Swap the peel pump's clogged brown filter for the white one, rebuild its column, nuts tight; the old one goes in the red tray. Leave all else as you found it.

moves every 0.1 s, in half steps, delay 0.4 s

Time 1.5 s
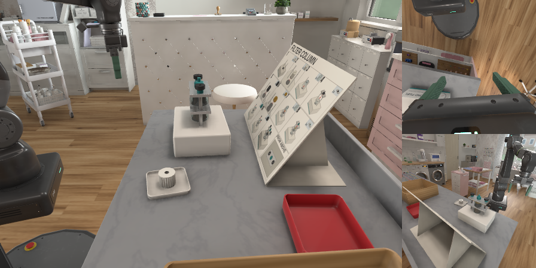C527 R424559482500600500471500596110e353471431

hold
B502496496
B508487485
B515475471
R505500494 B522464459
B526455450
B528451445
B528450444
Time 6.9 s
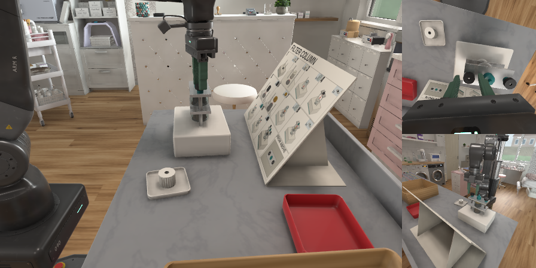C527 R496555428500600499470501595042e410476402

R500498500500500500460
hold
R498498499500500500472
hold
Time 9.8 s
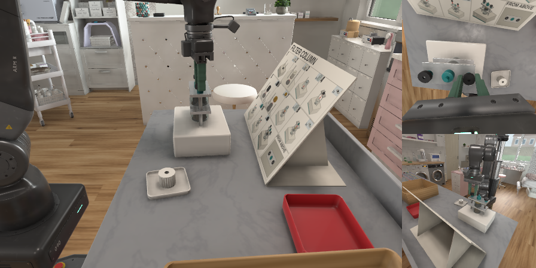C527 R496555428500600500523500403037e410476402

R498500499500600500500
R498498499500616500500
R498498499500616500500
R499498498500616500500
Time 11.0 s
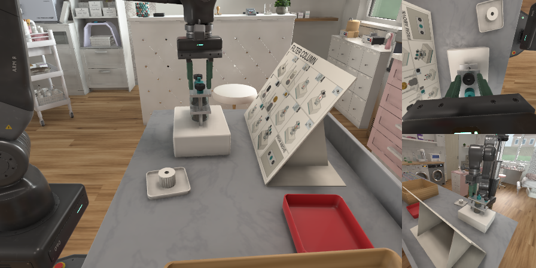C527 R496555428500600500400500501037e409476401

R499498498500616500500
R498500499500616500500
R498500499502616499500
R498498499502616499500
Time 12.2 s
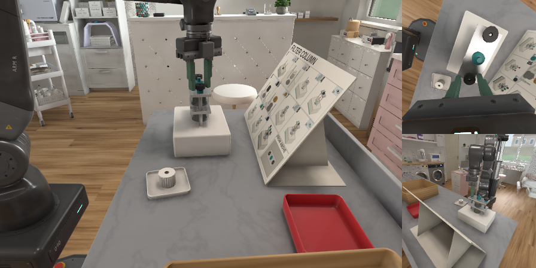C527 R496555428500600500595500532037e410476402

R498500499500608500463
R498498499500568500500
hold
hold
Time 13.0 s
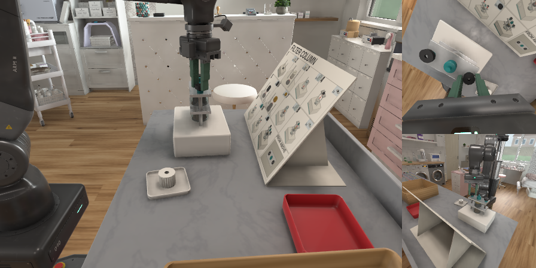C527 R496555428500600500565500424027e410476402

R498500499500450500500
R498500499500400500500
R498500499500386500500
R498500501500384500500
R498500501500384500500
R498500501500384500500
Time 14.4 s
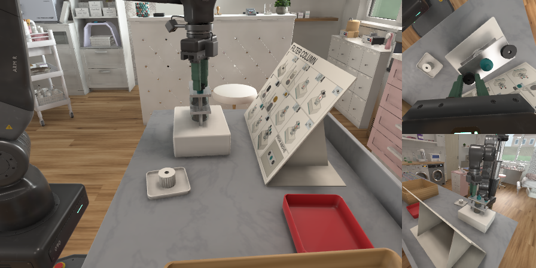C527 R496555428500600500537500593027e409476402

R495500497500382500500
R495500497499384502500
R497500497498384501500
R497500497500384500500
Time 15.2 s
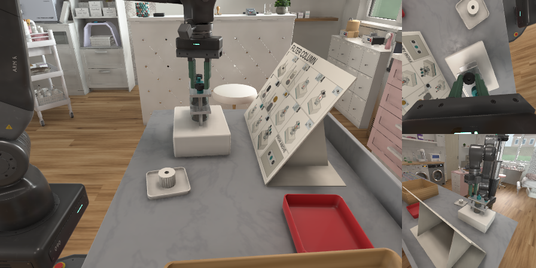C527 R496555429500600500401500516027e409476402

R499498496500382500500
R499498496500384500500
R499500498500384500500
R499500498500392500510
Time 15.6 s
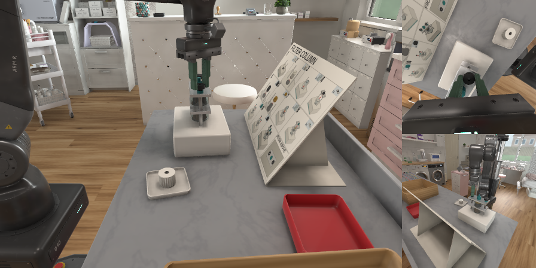C527 R496555429500600500434500425027e409476401

R499500498500434500500
R499500498500478500500
R499500498500496500500
hold
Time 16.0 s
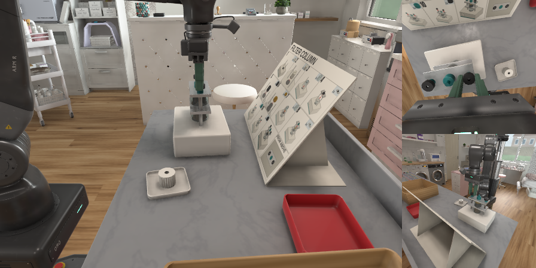C527 R496555428500600500505500400027e409476401

R498498499
hold
hold
R498498499500550500500
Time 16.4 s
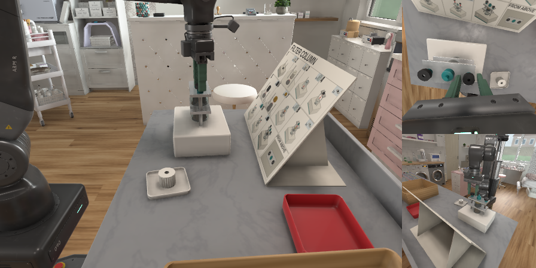C527 R496555428500600500525500403037e410476401

R498498499500600500500
R498498499500616500500
R499498498500616500500
R499500498500616500500
R498500501498616501500
R498498501498616501500
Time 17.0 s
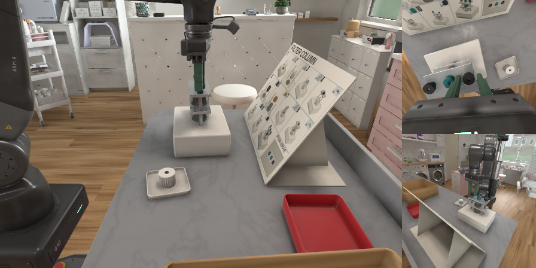C527 R496555428500600500477500403037e409476401

R498498499499616498500
R497500497499616498500
R498498499500616500500
R500498500500618500500
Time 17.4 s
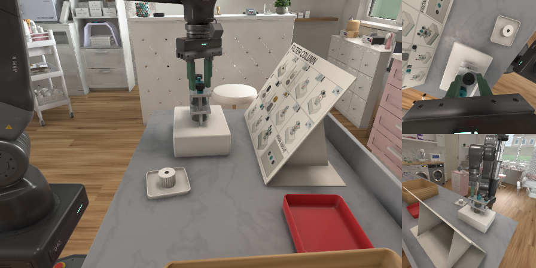C527 R496555428500600500410500457037e410476402

R499498498500618500500
R498500499500616500500
R498500499500616500500
R498498499500616500500
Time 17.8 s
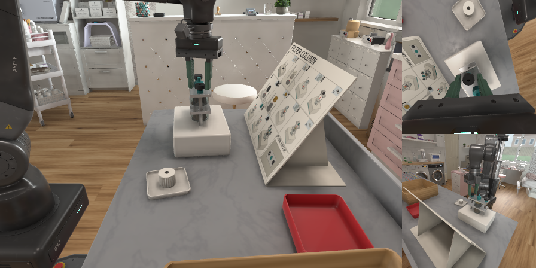C527 R496555428500600500410500544037e409476402

R499498498499616498500
R499498498499616498500
R498498499502616499500
R498498499502618499500
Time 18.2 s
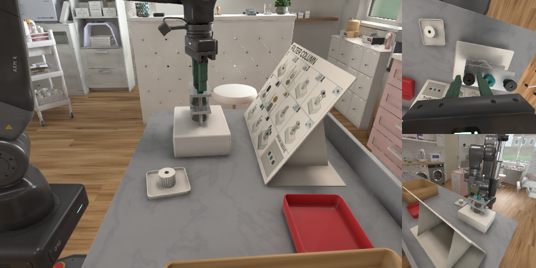C527 R496555428500600500479500598037e410476402

R498500499500618500500
R498500501500616500500
R498498501500616500500
R498498499499616498500
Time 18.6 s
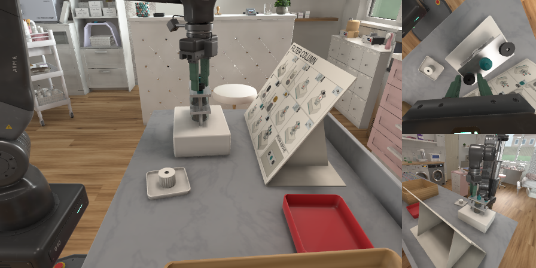C527 R496555428500600500563500578037e410476402

R499498498499616498500
R499498498500616500500
R498500499500608500463
R498500499500566500500
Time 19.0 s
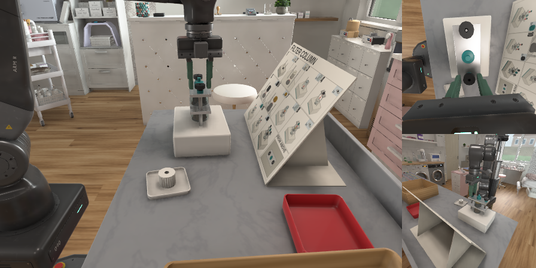C527 R496555428500600500600500499037e410476402

R498498499500522500500
hold
hold
hold
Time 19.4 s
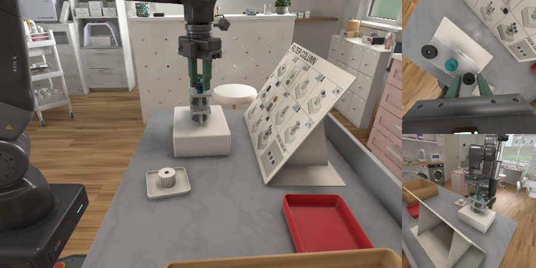C527 R496555428500600500568500427037e410476402

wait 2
R498498499500450500500
R498498499500402500500
R498498499500386500500
R498498499500384500500
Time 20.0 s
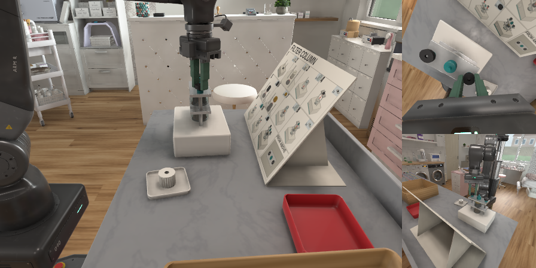C527 R496555428500600500565500424025e410476402

R498498499500382500500
R498498499500382500500
R498498499501384502500
R498498499501384502500
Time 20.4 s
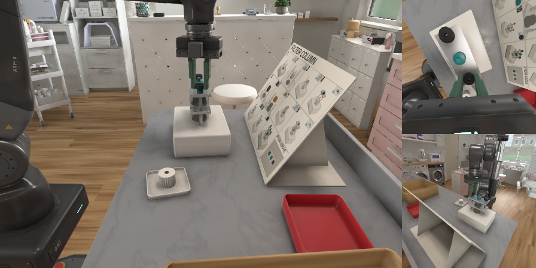C527 R496555428500600500600500495025e410476402

R498498499501384502500
R498498499501384502500
R498498499501384502500
R496498499501382502500
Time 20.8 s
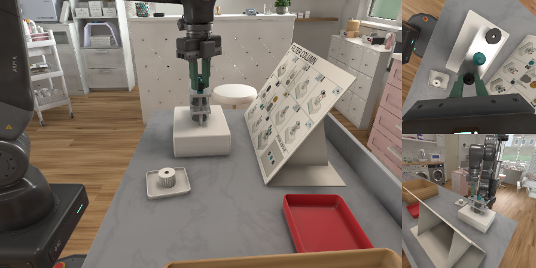C527 R496555428500600500566500575025e409476402

R496498499501382502500
R498498499501384502500
R497498497501384502500
R497498497500384500500
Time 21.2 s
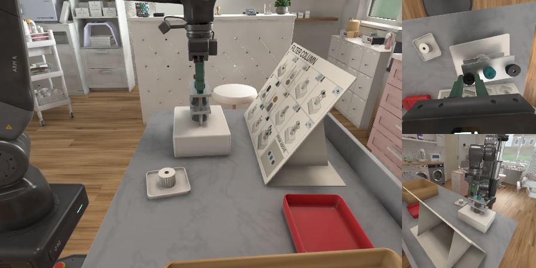C527 R496555428500600500494500600025e409476402

R497498497500384500500
R497498497498384501500
R497498497498382501500
R497498497498382501500
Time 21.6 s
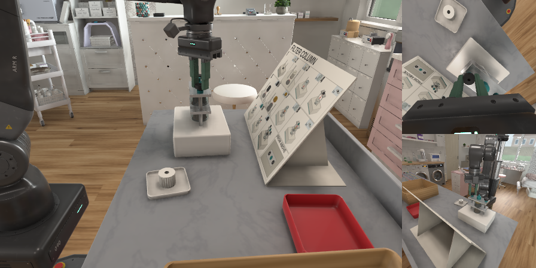C527 R496555429500600500418500557025e409476401

R497498497498384501500
R497498497498384501500
R497498497498384501500
R498498499498384501500
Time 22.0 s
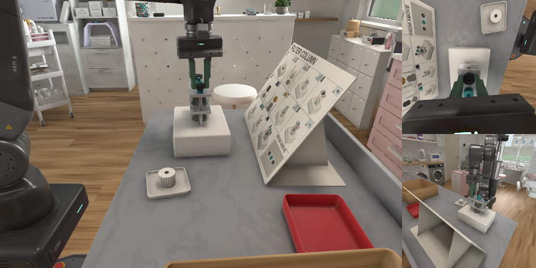C527 R496555429500600500404500471025e409476401

R498498499500382500500
R498498499500390500512
R498498499500434500500
R498498499500478500500
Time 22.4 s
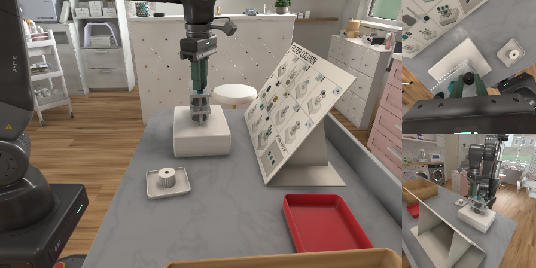C527 R496555428500600500473500404025e409476401

hold
hold
hold
hold
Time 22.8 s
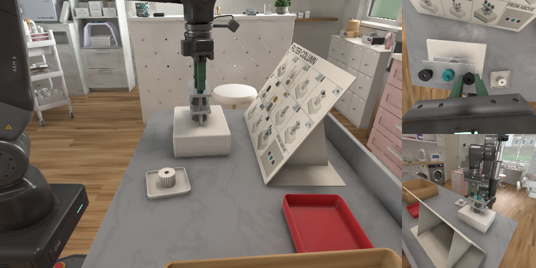C527 R496555428500600500524500403027e409476401

hold
R499500498500550500500
R499500498500600500500
R498498499500616500500
R498498499500616500500
R498498499498616501500
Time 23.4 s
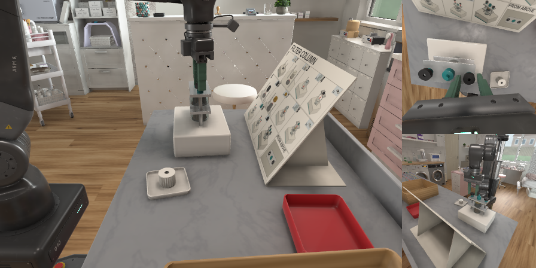C527 R496555428500600500520500402037e409476401

R499498498498616501500
R498498499500616500500
R498500499499616498500
R498500499499616498500
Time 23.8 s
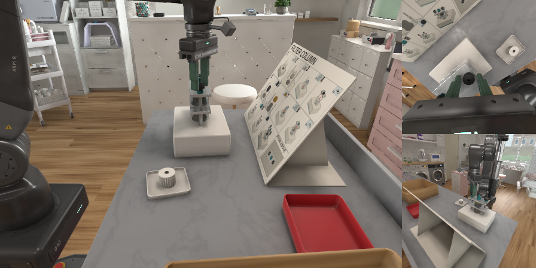C527 R496555428500600500437500423037e409476401

R498498499500616500500
R499498498500618500500
R499498498500618500500
R498498501500616500500
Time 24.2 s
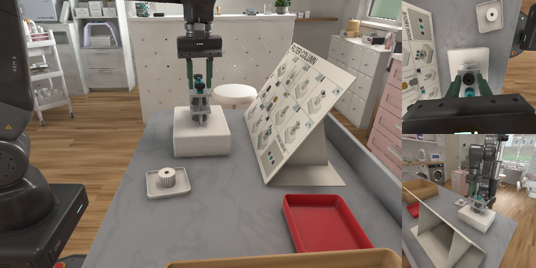C527 R496555428500600500400500501037e409476402

R498498499500616500500
R498500499500616500500
R498500499499616498500
R498498499499616498500
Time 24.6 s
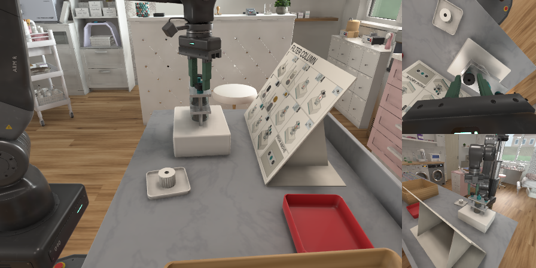C527 R496555428500600500448500585037e410476402

R499498498502616499500
R499498498502616499500
R498500499500618500500
R498498499500618500500
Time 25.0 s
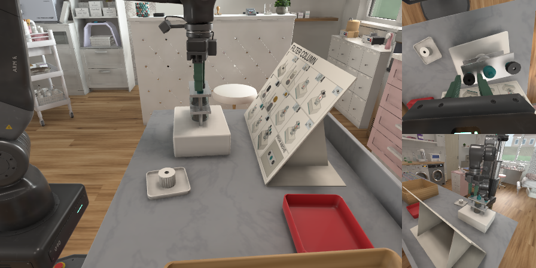C527 R496555428500600499523501597037e409476402

R499498498500616500500
R498498499500616500500
R498500501499616498500
R498500501499616498500
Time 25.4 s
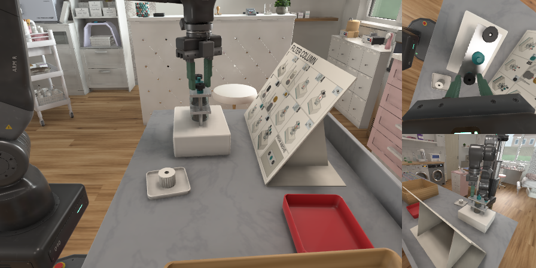C527 R496555428500600500591500542037e409476401

R498498499500608500463
R499498498500566500500
R499498498500522500500
hold
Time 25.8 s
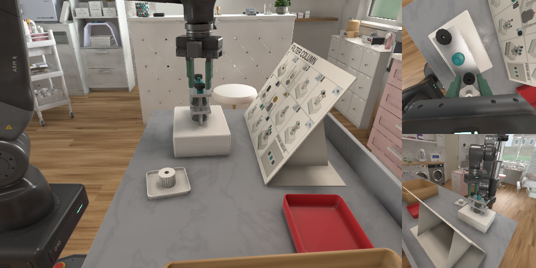C527 R496555428500600500590500456037e409476402

hold
hold
hold
hold
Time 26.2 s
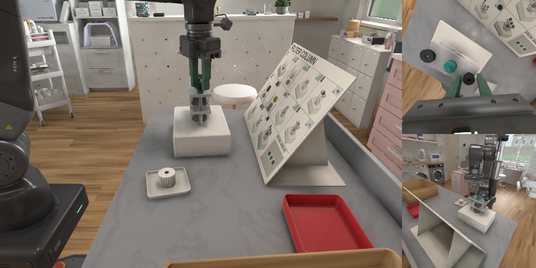C527 R496555428500600500565500424027e410476402

R498498499500450500500
R498498499500402500500
R498498499500386500500
R498498499500384500500
R498498499500382500500
R498498499501382502500
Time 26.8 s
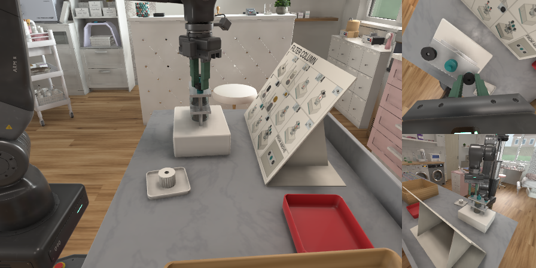C527 R496555428500600500576500435027e410476402

R498498499501384502500
R498498499500384500500
R498498499500384500500
R498498499501384502500
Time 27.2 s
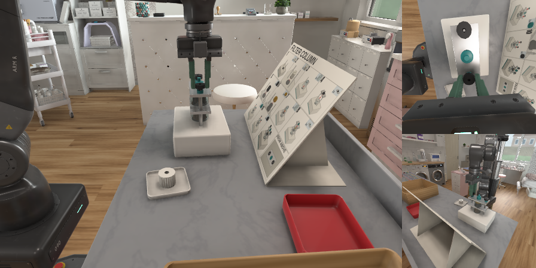C527 R496555428500600500598500518027e409476402

R498498499501384502500
R498498499500382500500
R498498499500382500500
R498498499500384500500
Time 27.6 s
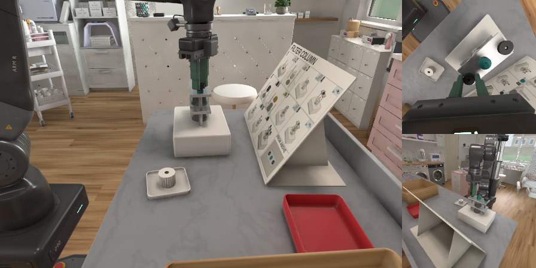C527 R496555428501600500547500588027e409476401

R498498499500384500500
R498498499500384500500
R498498499500384500500
R498498499500382500500
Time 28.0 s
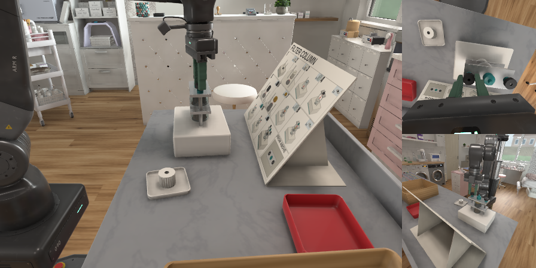C527 R496555428500600500460500592027e409476401

R498498499500382500500
R498498499500384500500
R498498499500384500500
R498498499500384500500
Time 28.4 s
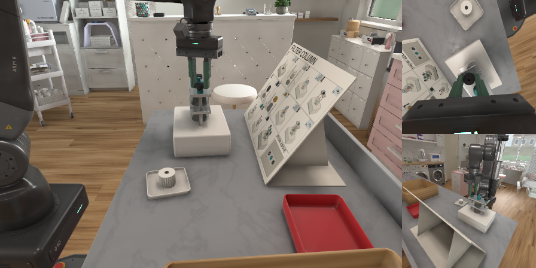C527 R496554428500600500404500527027e409476401

R498498499500384500500
R498498499500382500500
R498498499500382500500
R498498499500392500510
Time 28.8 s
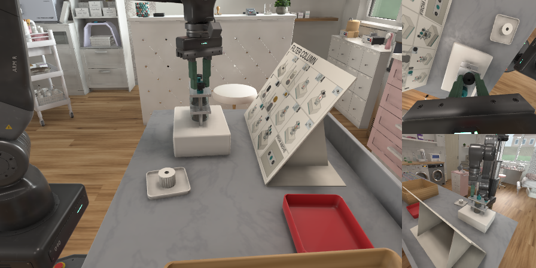C527 R496554428500600500419500441027e409476401

R498500499500434500500
R498500499500478500500
hold
hold
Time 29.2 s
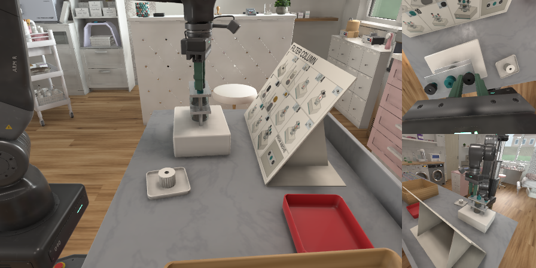C527 R496554428500600500495500400027e409476401

hold
R498498499500550500500
R498498499500600500500
R499498498500614500500
R499498498500616500500
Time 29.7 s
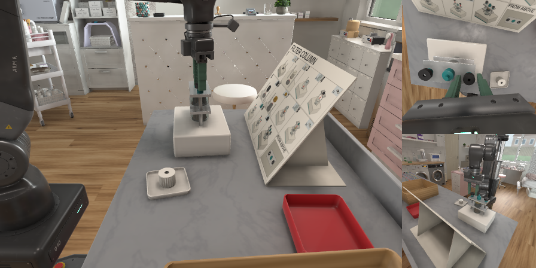C527 R496555428500600500525500403037e409476402

R498498499500618500500
R498498499500616500500
R498498499500616500500
R499500498498616501500
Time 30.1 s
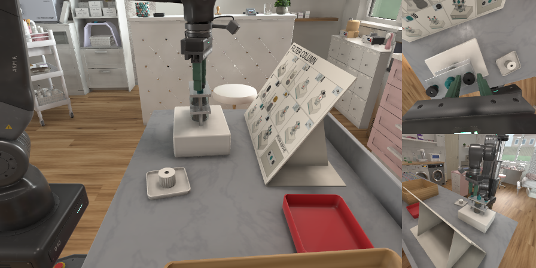C527 R496554428500600500466500406037e410476402

R498500499498616501500
R498498499499616498500
R498498499499616498500
R498498499500618500500
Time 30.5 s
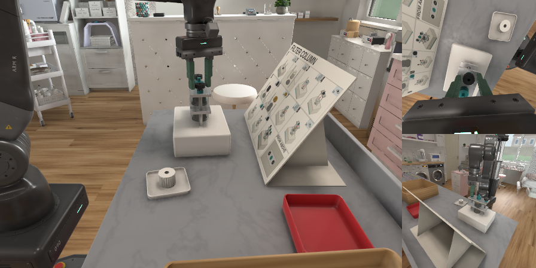C527 R496554428500600501405500468037e409476401

R500498500500618500500
R499498498500616500500
R498500499500616500500
R498500499500616500500
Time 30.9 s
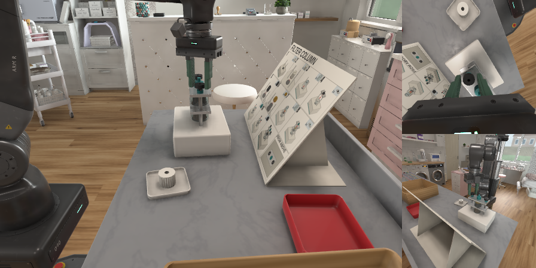C527 R496554428500600500416500554037e409476401

R498498499499616498500
R499498498499616498500
R498498499502616499500
R498500499502618499500
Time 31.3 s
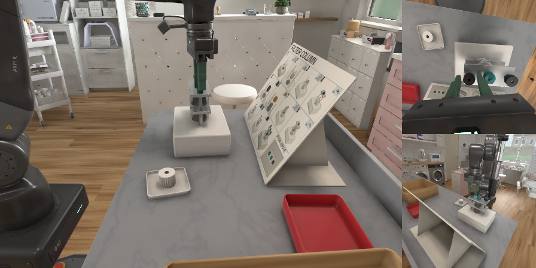C527 R496554428500600500490500599037e410476402

R498498499500618500500
R499498498500616500500
R499498498499616498500
R498500499499616498500
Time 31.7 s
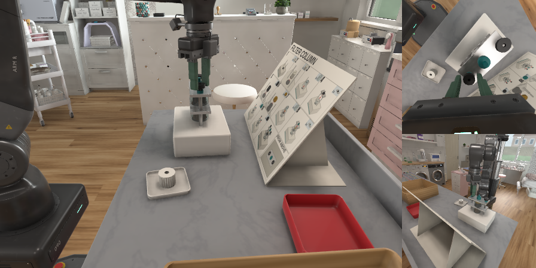C527 R496554428500600500571500570037e409476402

R498500501500616500500
R498498501500608500463
R498498499500566500500
R498498499500522500500
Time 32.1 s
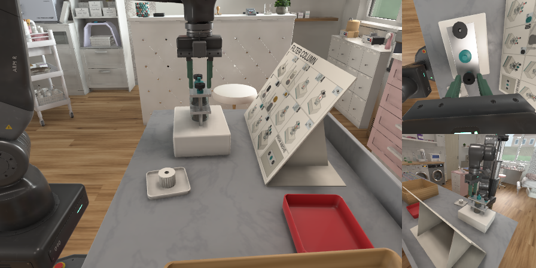C527 R496554428500600500599500488037e409476401

hold
hold
hold
hold
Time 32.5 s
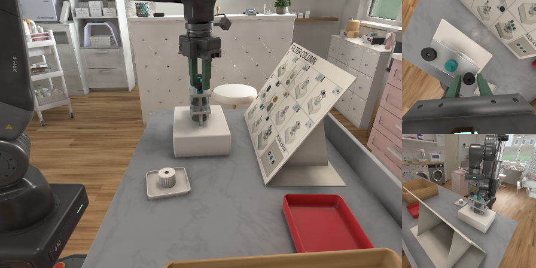C527 R496554428500600500566500425037e410476402

hold
R498498499500450500500
R498498499500400500500
R498498499500386500500
R498498499502384499500
R498498499502384499500
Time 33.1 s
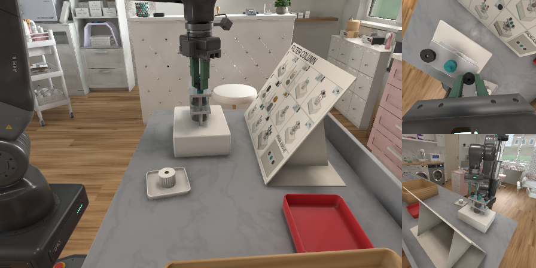C527 R496554428499600500569500428026e410476402

R498498499500384500500
R498498499500382500500
R498498499500382500500
R498498499500384500500
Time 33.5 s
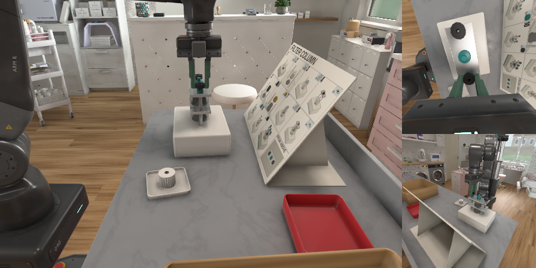C527 R496554428500600500598500518026e409476401

R496498499500384500500
R496498499500384500500
R496498499501384502500
R496498499501384502500
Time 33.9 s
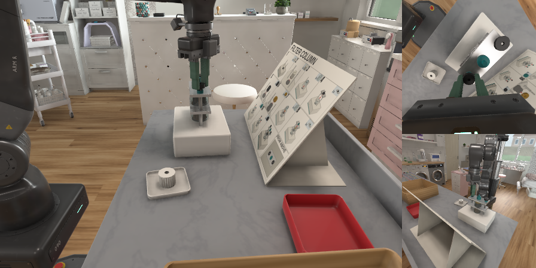C527 R496554428500600500557500582026e409476402

R495498497500382500500
R497498497500382500500
R497498497501384502500
R497498497500384500500
